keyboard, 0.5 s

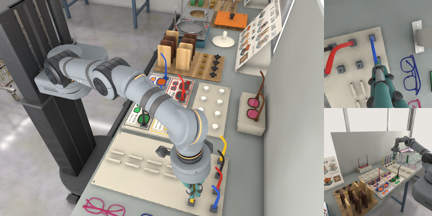R 98 688 316, 15 99 -5, 22 -8 -97, 6. Camera 768, 0 72 70, 100 0 0

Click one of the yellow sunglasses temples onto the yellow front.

> r13 x6
